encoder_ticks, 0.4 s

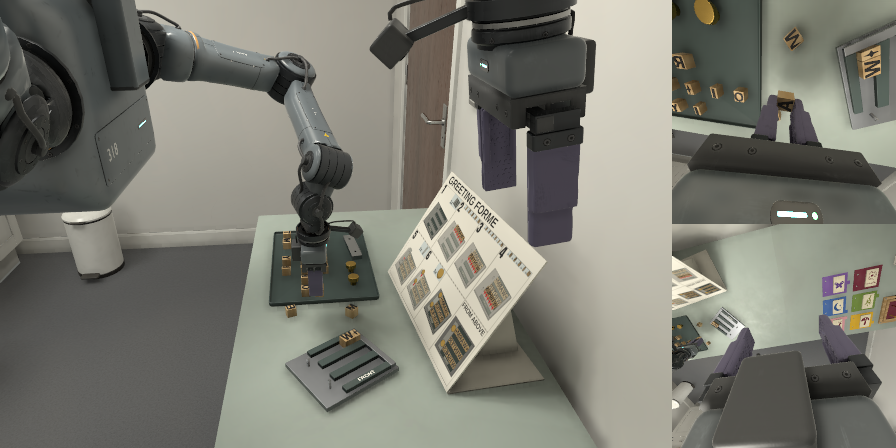R joints -26 142 33 97 -70 37 135, 512 -358 532, 15 -1 -99, -1 -100 1, 94. L joints 72 38 -109 111 -72 -26 -20, 344 200 87, 0 10 -100, -5 -99 -10, 21. Torso joints 699. Base. Camera 348 -714 697, 4 89 -45, 100 -6 -2
1752,3658,2419,3157,1254,2473,3579,94,2865,2483,805,3315,1231,1752,1819,21,699,0,0,2048

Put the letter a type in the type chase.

1753,3657,2419,3157,1254,2473,3579,94,2918,2256,763,3164,1226,1884,2223,12,699,0,0,2048
